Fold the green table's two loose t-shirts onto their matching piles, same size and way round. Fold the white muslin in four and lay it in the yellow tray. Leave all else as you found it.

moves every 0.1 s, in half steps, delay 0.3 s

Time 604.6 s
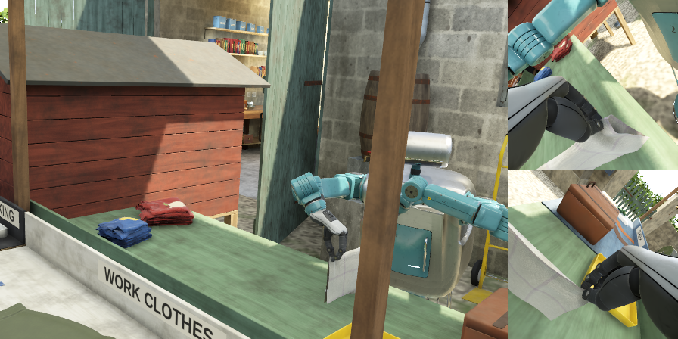C512 R563639608505600495571493430000t516544623i524553625m505552624e552612692 L608639654500600500573500431000t515456622i517445625m505446624e686607602

R495508505 L495508505
R489516510 L489516510
R485520513 L486520515
R485518513 L486518515
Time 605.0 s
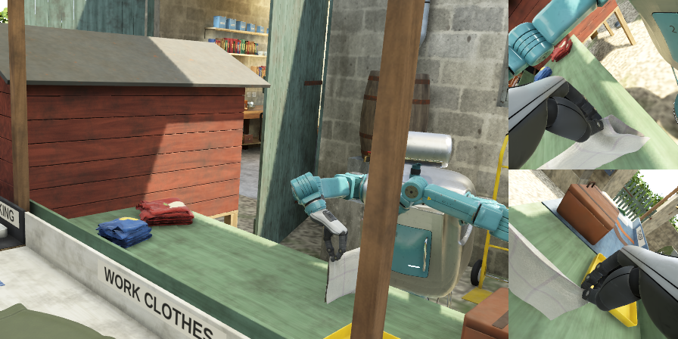C512 R563639609505600495571493430000t516544623i524553625m505552624e552612692 L608639654500600500573500431000t515456622i517445625m505446624e686607602

R484514515499500498500 L486514515498500500500
R484512517497500497500 L484512517
R481512520497500497500 L479512519499500498500
R479512519497500497500 L479512519499500498500
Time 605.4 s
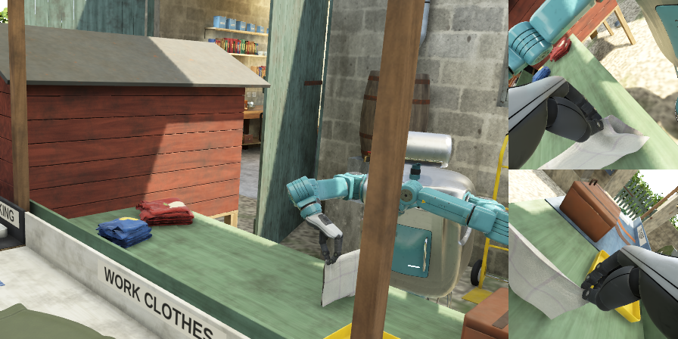C512 R560643611505600495571493430000t516544623i524553625m505552624e549615695 L605643657500600500573500431000t515456622i517445625m505446624e682608603

R477512519 L479510519497500497500
R478512521497500497500 L478512521
R478514521497500495500 L478516523499500498500e468494513
R476518523497500495500 L478518523499500498500
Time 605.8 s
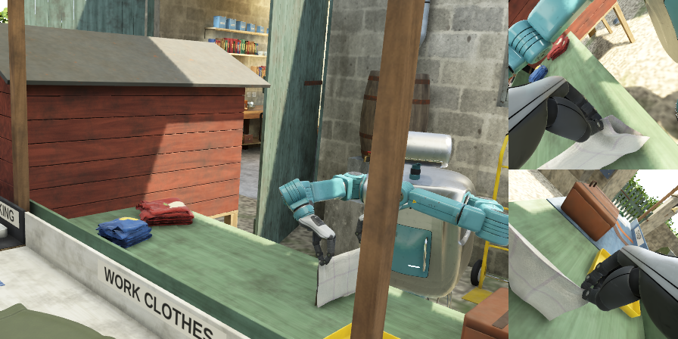C512 R556646615507599493571490430000t516544623i524553625m505552624e544618700 L601646661502600499573498432000t515456622i517445625m505446624e676608605

R476522523497500497500e481512528 L478520521497500497500
R476522523497498497500 L476522523
R475524525497498495500 L475524525496500499500m500507497
R474528522497500495500 L475526525497500497500
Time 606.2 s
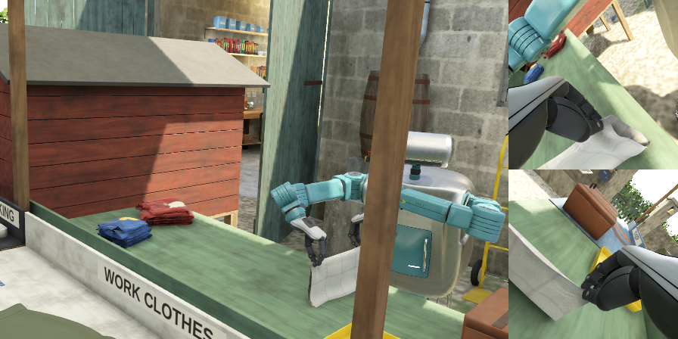C512 R551649620510599490571486431000t516544623i524553625m505552624e540622706 L596649666504600497573495431000t515456622i517445625m505446624e669607607

R476530523497500495500 L476528523
R476528523495500497500 L478530523499500498500
R476532523495500497500 L478532523497500497500
R476534523497500495500 L476532523
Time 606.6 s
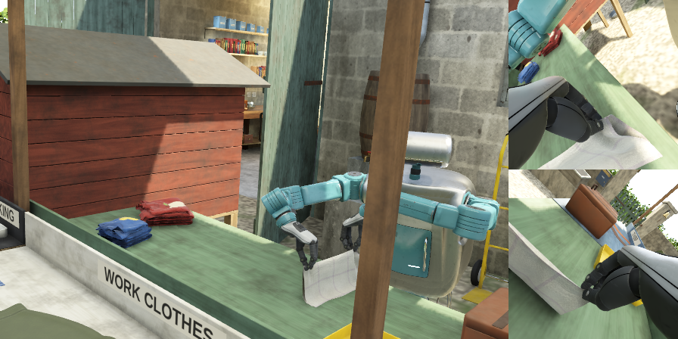C512 R546655625513598488571482431000t516544623i524553625m505552624e537626712 L591655671506600495573492432000t515456622i517445625m504446624e662608611

R476534521497500495500 L476532521497500497500
R478532521497500497500 L478532521
R478532521497500497500 L480532522498500500500e474506520
R479530519497500497500 L481530520498500500500
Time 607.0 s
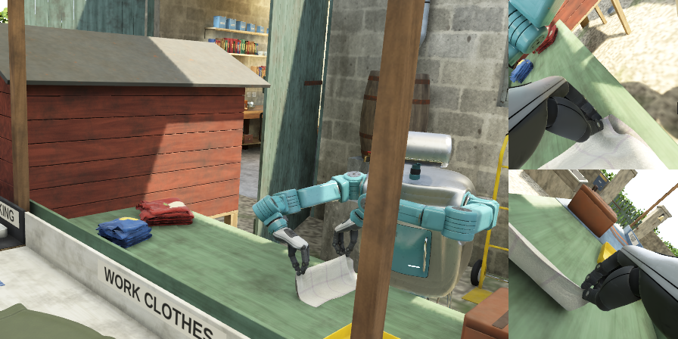C512 R541662630516597485570478432000t516544623i524553625m505552624e535631717 L586662676508599493572489432000t515456622i517445625m504446624e655611615

R481530518497500497500 L481530518497500497500
R481530518499500498500 L481530518e476526521
R482528516499500498500 L484528517498500500500e482536516
R484526515497500497500 L484524515498500500500e484530517
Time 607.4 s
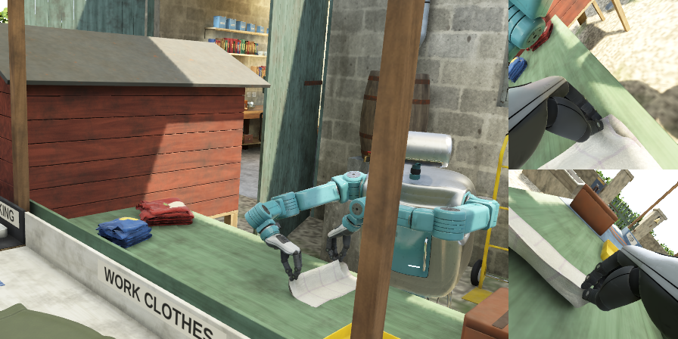C512 R537668634518597482569474433000t516544623i524553625m505552624e534635722 L582669680510599491572487432000t515456622i517445625m504446624e649613620

R486522513497500497500 L486522513499500498500
R489520512 L489520512499500498500
R491520510499500498500 L491520510
R492518508 L492516508498500500500e491518512
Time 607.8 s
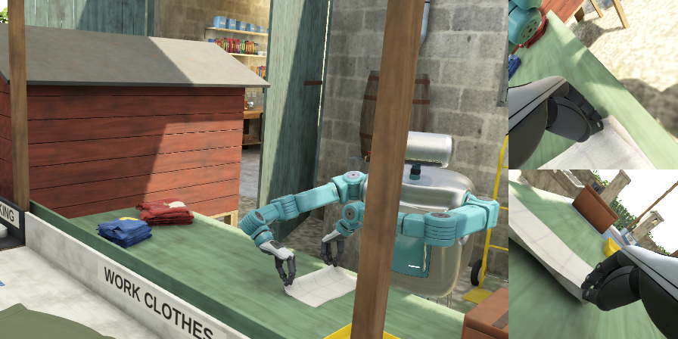C512 R533674638520596480569471433000t516544623i524553625m505552624e534638724 L578674684511599489572484432000t515456622i517445625m504446624e644619624

R495510505 L495510505
R498506501500500500500
hold
hold
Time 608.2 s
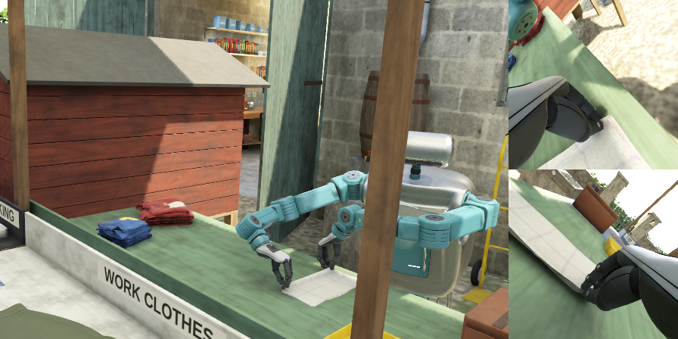C512 R531678640522595479568470434000t516544623i524553625m505552624e534640726 L576678686513599488572483432000t515456622i517445625m504446624e641622628

R500498500503500503500 L500500502501500502500
R500498500506500508500t502515493i496488495m500496498 L500500502505500505500t503486494i503513494m500504498
R500500500510500511500t500502499i497498498m500502500 L498500501507500506500t501499499i503504498m500499500
R498500501510500511500t500494501i498503500m499504501 L498500501507500506500t500507502i503498500m500496501
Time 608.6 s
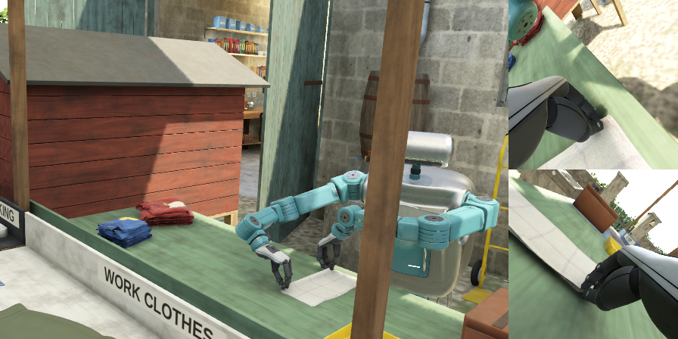C512 R531678640522595479568470434000t516544623i524553625m505552624e534641726 L576678686512599488572483432000t515456622i517445625m504446624e641623628

R497500503510500511500t500488502i499509500m500509501 L497500503506500508500t499512502i501494500m500492501
R497498503510500511500t501491502i499505501m500505501 L495498503506500508500i501495501m500495501
R497498503510500509500t500490501i499508500m500507500 L495498503506500508500t500509501i500493501m500494501
R495498503510500511500t500497500i500502500m500502500e495482497 L495500505507500506500t500503500i500498500m500498500
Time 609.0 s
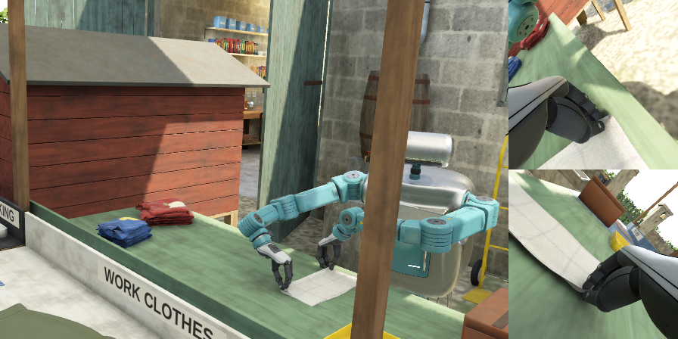C512 R531678640515598485570479432000t515541623i522555625m504555625e534639725 L575678686508599493572489432001t515460623i521444625m504444625e643624626

R495500505510500511500t500495500i500505500m500505500 L495500505507500506500t500504500i500495500m500495500
R494500507508500508500t500499500i500502500m500502500 L494500507507500506500t500501500i500499500m500499500
R494498507505500505500t500497500i500504500m500504500 L492498508503500505500t500503500i500497500m500497500
R492496508i500502500m500502500 L490498508i500498500
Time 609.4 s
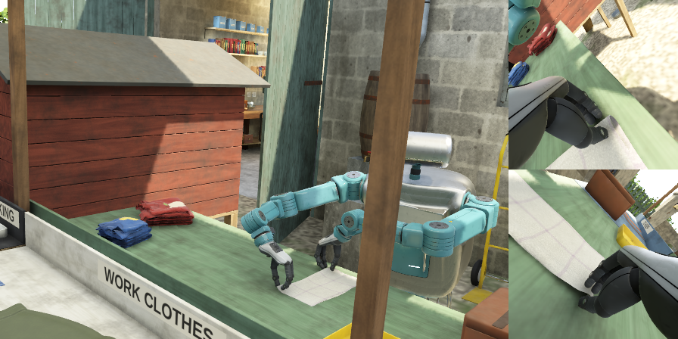C512 R529678642507600493571490431016t515531625i521562625m504562625e533636724 L574678688503600498573497431017t515469624i521438625m504438625e644627625

R491496510t500497500i500502500m500502500 L489496510t500502500m500498500
R491494510i500502500m500502500 L489492510t500502500i500498500m500498500
R494488509t500498500 L492486508i500498500m500498500
R494480507t500498500i500502500m500502500 L493480504t500502500i500498500
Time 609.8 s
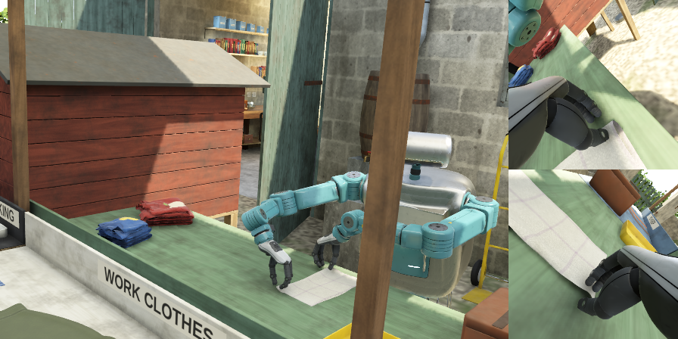C512 R528677643503600496572495430023t515528625i521566625m504566625e533634725 L572678689500600500573500431023t515472624i521434625m504434625e644628625

R495472505t500498500 L493472502i500498500m500498500
R497468505 L493468502
R499478504 L498478501
hold
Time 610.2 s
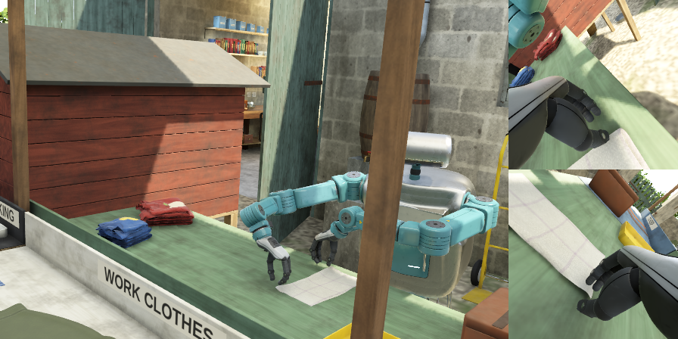C512 R526674645504600496572495431027t515526624i521568625m504568625e532633726 L570674691500600500573500431027t515474624i521432626m504432625e642627627

L500500500
hold
R500498500500502500500t500499500i500501500m500501500 L501498496500498500500t500501500
R503490503500512500500 L515490473500488500500
R509484506502522500500t500498500i500501500m500502500 L529484449502476500500t500502500i500499500m500499500e542478455
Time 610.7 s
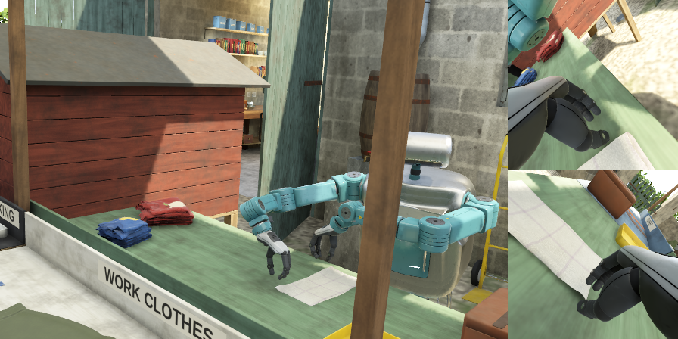C512 R526671646504600496572495430029t515525624i521569625m504569625e531631727 L570671691500600500573500431028t515474624i521431625m504431625e642624627

R512482509502528500500i500501500m500501500 L535480441502472500500
R512482509500528500500i500501500m500501500 L535482441500472500500t501502500i500498500m500498500
R512484509500528500500i500501500 L531484442500472500500
R514486510500528500500t501499500i500502500m500501500 L528486443500472500500t500502500
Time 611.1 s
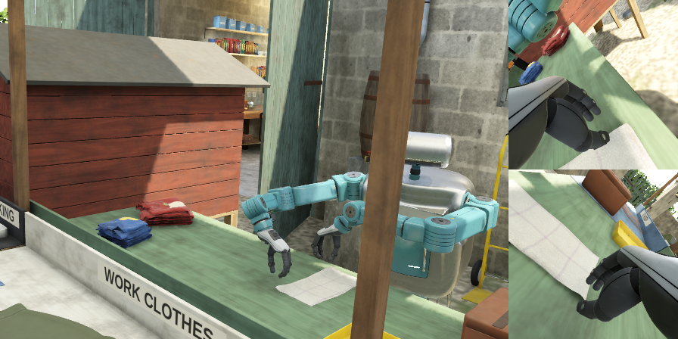C512 R527669646503600496566495425030t515524624i521569625m504570625e530631730 L573669686500600500579500438029t515475624i521431626m504431625e646622622

R514488510500528500500i500501500m500501500e493488535 L526488447500472500500t500501500i500499500
R516490510500526500500t500498500i500501500m500502500e494486532 L520490451500472500500t500501500i500499500m500499500
R516492510500526500500i500501500 L515492454500472500500t500501500i500499500
R517496513500528498500t500498500 L512494458500472500500t500502500i500499500m500498500
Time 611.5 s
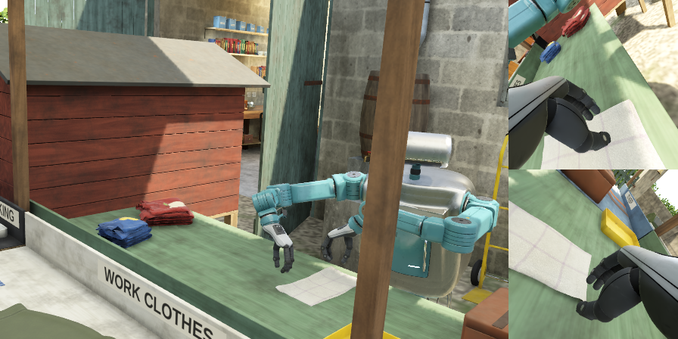C512 R530665648502600496548496412033t515523624i521571625m504571625e529630738 L580665673499600501590501456033t515477624i521429626m504429625e656619614

R517496513500528498500i500501500m500501500 L507496463500470500500i500499500
R517498513502528500500i500501500m500501500 L502496466500470500500i500499500
R520500511500528500500t500499500i500501500 L499500469500472502500i500499500
R522500512499528498500t500499500i500501500m500501500 L497502472500472502500t500501500i500499500m501499500
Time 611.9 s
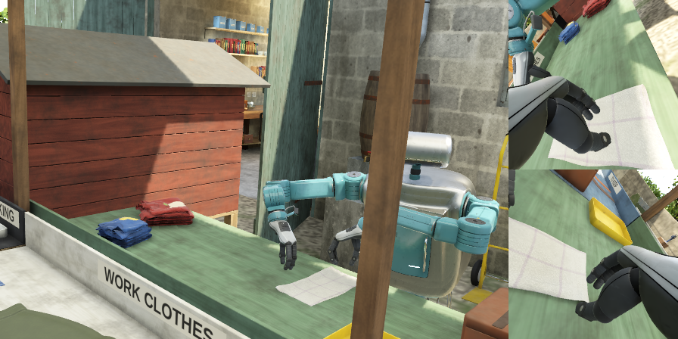C512 R533663651501600496529496404036t515521624i521572625m504573625e528627745 L583663663499600501597501476036t515478624i521428626m504428625e664617609

R523502514500528498500i500501500 L494504474500472500500i500499500
R525506514500530498500t500499500i500501500m500501500 L492506473502470500500t500501500i500499500m500499500e498496501
R525508514499530498500t500499500 L490508473501470502500t500501500
R527508515500530498500t500498500i500501500m500501500 L490508475500472502500t500501500i500499500m500499500
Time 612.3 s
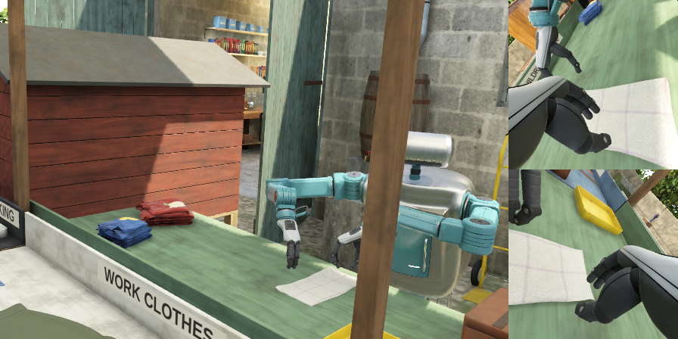C512 R538663653500600496508496400038t515520624i521573625m504574625e528627750 L583663656497600501600503498038t515480624i521427626m504427626e666617608

R530510513500528498500t500499500 L489510477500472502500t500501500
R532512514500528498500t500499500i500501500m500501500 L488514474501470502500t500502500i500499500m500499500
R534514514500530498500 L487516476502470500500
R535516515499530498500t500499500i500501500m500501500 L485518478500472500500i500499500m500499500
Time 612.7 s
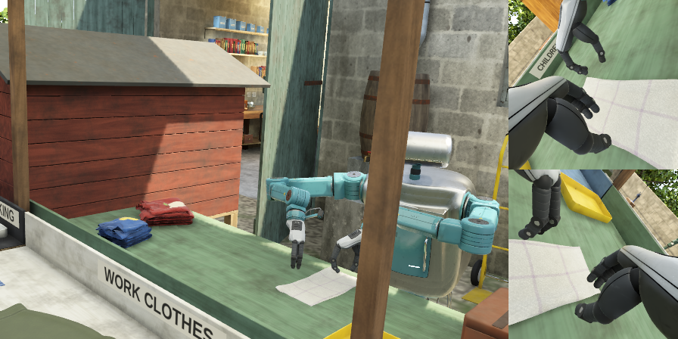C512 R543665657501600496486496401040t515519624i521574625m504575626e528627752 L581664650496600501598503520040t515481624i521426626m504426626e665617609

R535518515499530498500 L483518477500472502500
R531518516500528498500e500508482 L482518479501474502500
R520512509500516498500 L489512487500482502500
hold
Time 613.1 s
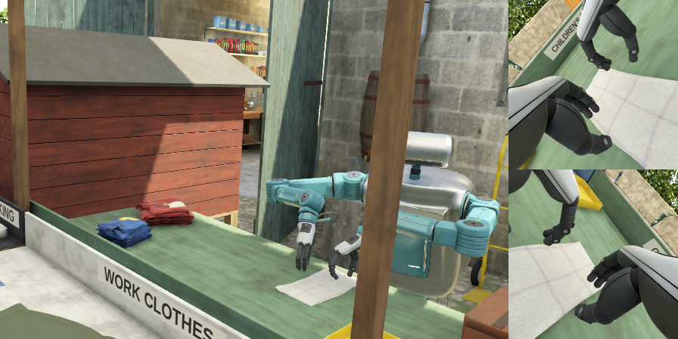C512 R550668660501600495464496407042t515519624i521575625m504576626e528629751 L578668645496600501591504541042t515482624i521425626m504425626e662620610

R502500500500500500500 L500500502500500500500
hold
hold
R498514501 L500506502
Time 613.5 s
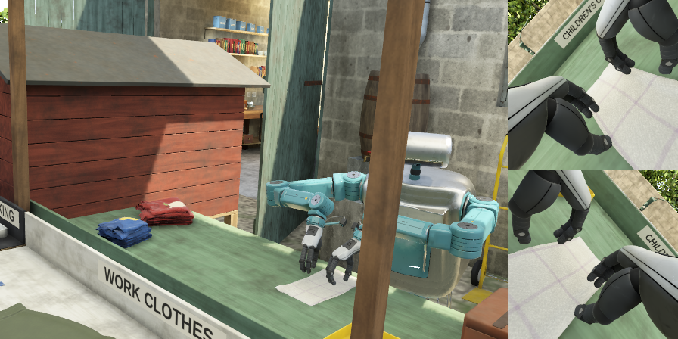C512 R555670662501600495453496412043t515518624i521576625m504576626e528630749 L575670642494600500585505553043t515482624i521424626m504424626e660622612

R498528501 L499512504
R498532501500498500500 L499514506
R500528502 L499514504500498500500
R500522502500498500500 L499512504e495500503
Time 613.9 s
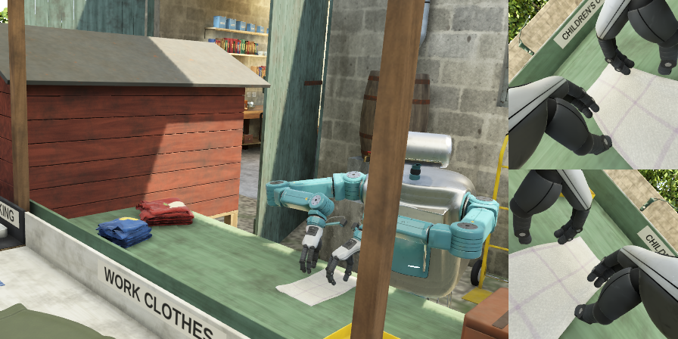C512 R555671662501600495453496412043t515518624i521576625m504576626e528631749 L575671642494600501585504553043t515482624i521424626m504424626e660622612

R498516500 L499512504
R498514500 L499510504
R500510500 L500508502
R502506500 L500506502500498500500
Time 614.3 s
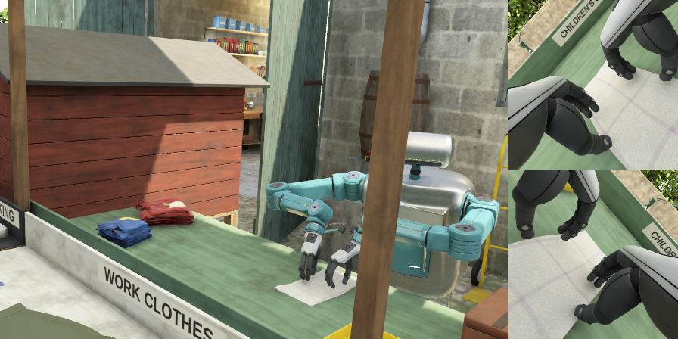C512 R555677662501600495454496411043t515518624i521576625m504576626e529633750 L575674643494600501584504554043t515482624i521424626m504424626e659623612

R502506500t501502500i500499500m500499500 L500506502
Rt501501500
Rt501502500i500498500m500498500
Rt501504500i500497500
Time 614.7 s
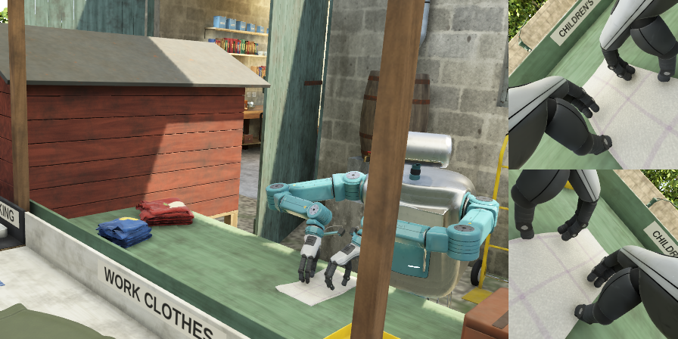C512 R554679662501600495454496411043t514518624i521576625m504576626e529634750 L575675644494600501584504554043t515482624i521424626m504424626e658624613

Rt501509499i500494499m500497499
Rt502516497i499491498m500495498 L498502500
Rt502517497i499490498m500494499
hold
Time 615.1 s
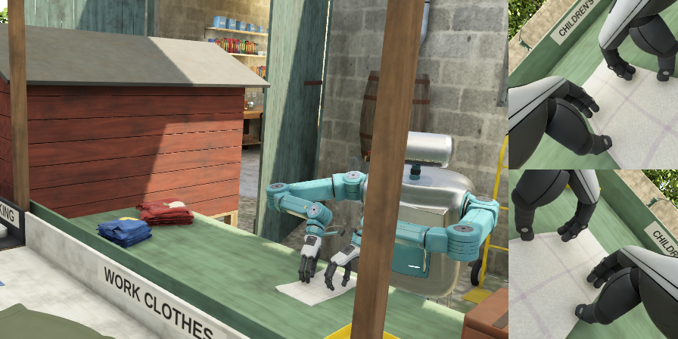C512 R554679662501600495454496411039t514520624i521573625m504574626e529634750 L575676644494600501584504554043t515482624i521424626m504424626e658625613

Rt500505499m500496500
Rt500500501m500497500
Rt499497501i501500501 L500502500
Rt499496501i501501501 L500506500
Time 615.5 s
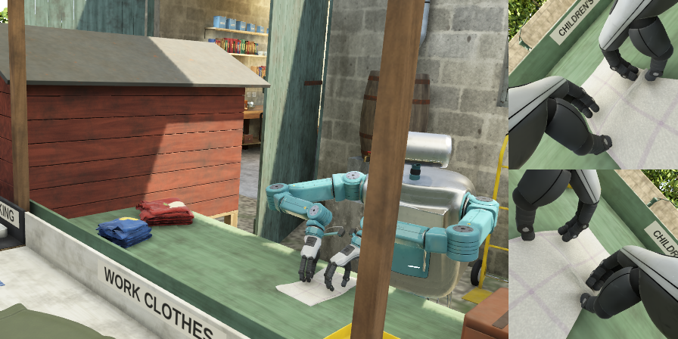C512 R554680662501600495454496411014t516537621i520563623m504568624e529634750 L575676644494600501584504554043t515482624i521424626m504424626e658625613

Rt499496501 L500508500
Rt500496502i500502501m500500501 L500512500
R500500500498500501500t499494502 L500514500
Rt500498501i500501500 L500512500
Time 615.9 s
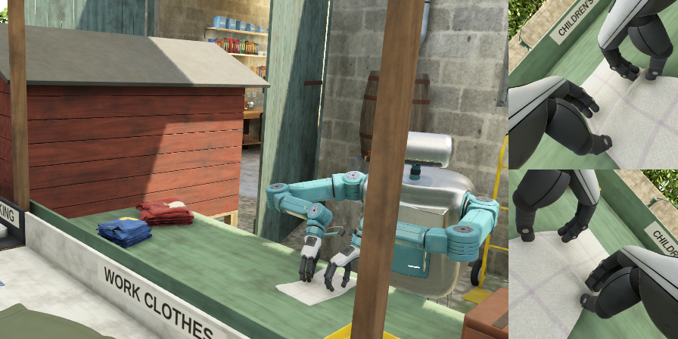C512 R555680662501600495454496411014t516535622i521563624m504566624e529634750 L575677644494600501584504554043t515482624i521424626m504424626e658625613

R500502502500500500500t500503499i500496499m500498499 L500510500t501499500i500501500m500501500
Rt500506499i500495499
Rt500507498i500495499m500497499 Lt501497500i500502500m500502500
Rt501511497i499493498m500496499 Lt501496500i500503499m500502499
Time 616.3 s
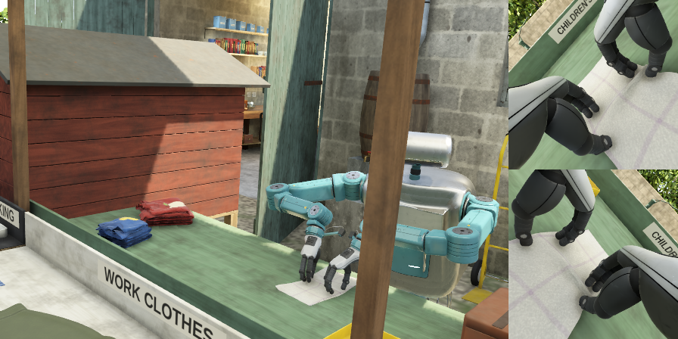C512 R555679662500600494454494411017t515533623i521564625m504566625e529634751 L575679644494600501584505554043t514482624i521424626m504424626e658626613

Rt501511496i499493498m500496499 Lt501498501i500503500m500503500
Rt501509497i500493498m500496499 Lt501498500i500502500m500501500
Rt501508497i500493498m500497499 Lt501492499i500505500m500503500
Rt501508497 Lt501495500i500502500
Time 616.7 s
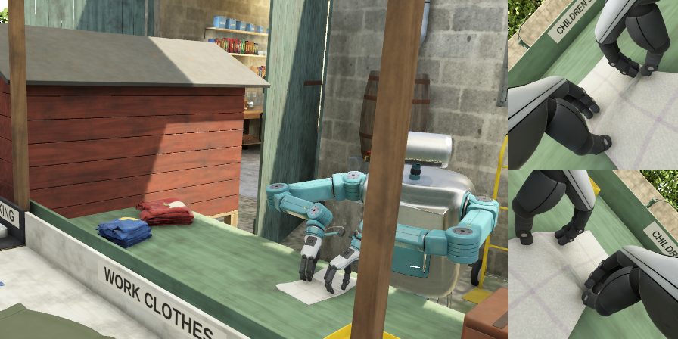C512 R555680662501600494454495411003t516542621i521557623m504562624e529635751 L575679644495600501584504554040t515481624i521427625m504426625e658626613

Rt501510496i499491497m500497499 Lt501493499i500504499
Rm500497500 L500508500498500501500t500500501i500501500m500502500
Rt502513495i499489496m500497500 Lt500499500i500499500m500501500
Rt502514495i500488496m500497500 Lt501492499i500504499m500503499
